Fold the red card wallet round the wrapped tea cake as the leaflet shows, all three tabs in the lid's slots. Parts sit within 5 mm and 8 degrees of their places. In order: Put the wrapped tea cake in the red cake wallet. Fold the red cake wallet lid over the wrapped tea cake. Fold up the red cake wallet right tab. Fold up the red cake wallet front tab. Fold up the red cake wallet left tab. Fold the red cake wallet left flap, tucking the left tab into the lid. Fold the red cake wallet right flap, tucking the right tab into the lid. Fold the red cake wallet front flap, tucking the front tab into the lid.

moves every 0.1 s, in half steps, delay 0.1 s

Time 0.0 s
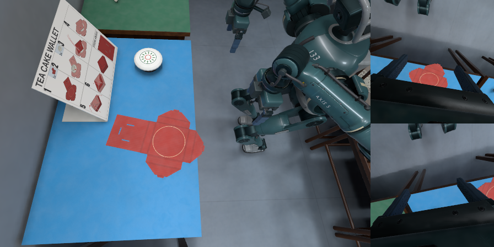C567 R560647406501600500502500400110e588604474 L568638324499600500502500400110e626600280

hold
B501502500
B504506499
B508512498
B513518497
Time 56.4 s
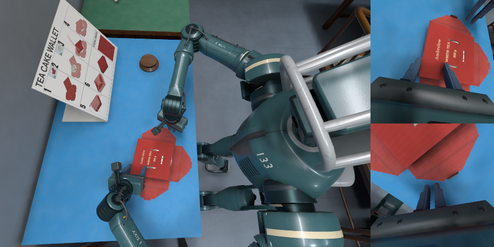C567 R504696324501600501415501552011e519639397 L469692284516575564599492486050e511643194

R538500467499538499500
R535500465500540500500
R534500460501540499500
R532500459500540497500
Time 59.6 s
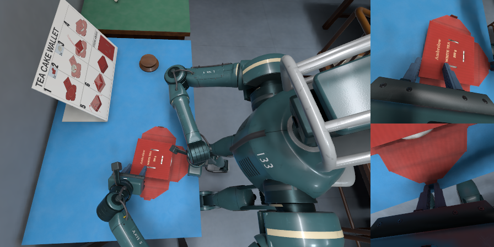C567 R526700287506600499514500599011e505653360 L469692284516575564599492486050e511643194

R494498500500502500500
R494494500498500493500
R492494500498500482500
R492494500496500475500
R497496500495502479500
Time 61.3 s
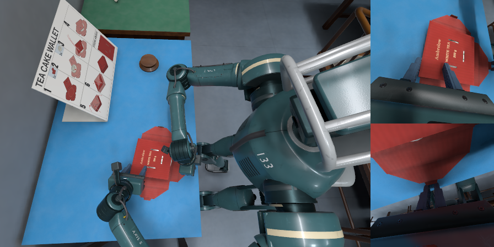C567 R526699287532595496514500599011e507656363 L469692284516575564599492486050e511643194

R487496502500500492500
R490498502500500500500
R490498502500500508500
R492500500502500521500
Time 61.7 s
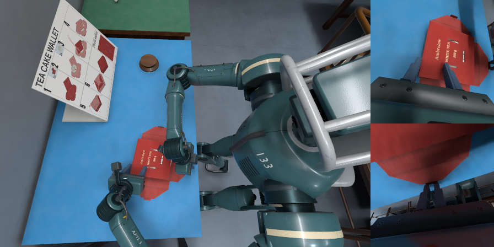C567 R524698287535593495514500599011e507656364 L469692284516575564599492486050e511643194

R492504500504500531500
R494508500506500538500
R494510500507500537500
R496512502505500530500
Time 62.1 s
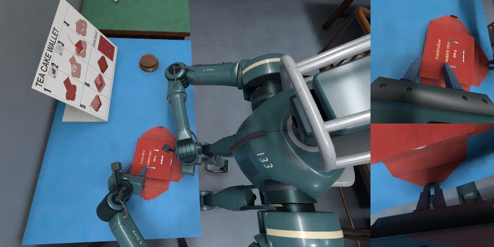C567 R523699287513599498514500599011e506653363 L469692284516575564599492486050e511643194

R496512502502500521500
R497508500502500513500
hold
hold
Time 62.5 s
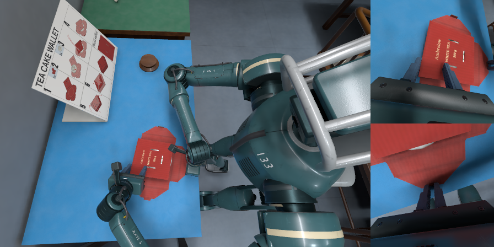C567 R522700287499600500514500599011e505651360 L469692284516575564599492486050e511643194

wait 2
R499504501
R500496500
R506488500
R513482498
R515482498
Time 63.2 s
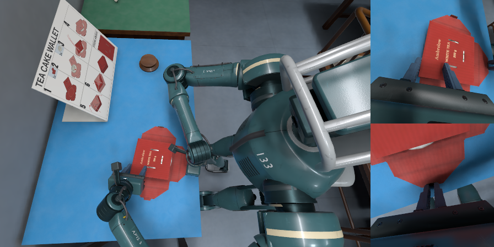C567 R523699287499600500514500599011e504651360 L469692284516575564599492486050e511643194

R510490498
hold
hold
hold
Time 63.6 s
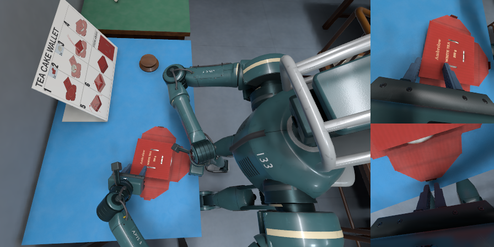C567 R525696287499600500514500599011e504650358 L468692284516575564599492486050e511643194

hold
hold
hold
R485486505496488504500
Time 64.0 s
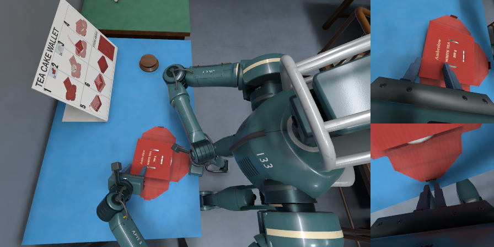C567 R525696287500600500514500599011e504650358 L468692284516575564599492486050e511643194

R471474508490474510500
R462466511486466512500
R462468511488466510500
R461470510489466512500
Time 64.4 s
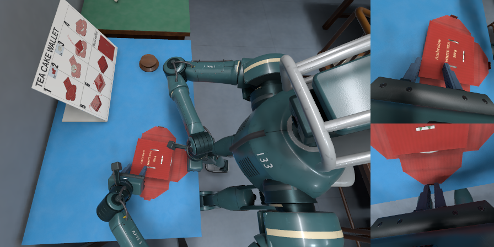C567 R519691289494600492496507600011e504647364 L468692284516575564599492486050e511643194

R459476511488466513504
R458482513488468513500
R457490514488468513505
R454494515488466513500
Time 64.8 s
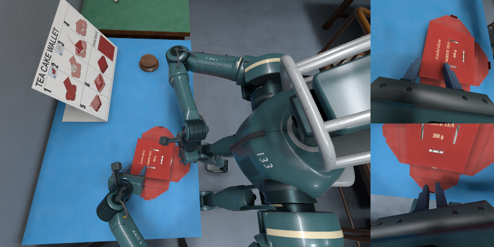C567 R511686291488598482471514595019e506643374 L468692284516575564599492486050e511643194

R452500516489466512504e523492554
R452502516489468512500e525492550
R454502515488468513504
R454502515488466513500
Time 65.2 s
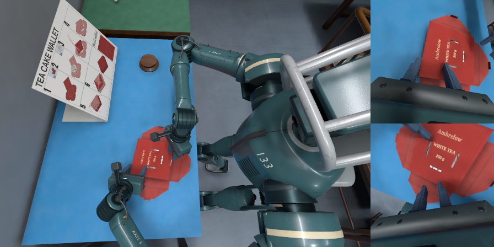C567 R502686294485594470448518584027e511641384 L468692284516575564599492486050e511643194

R454502515488466513505
R455500516488466513500
R454500517488466513504
R455500516489466512500
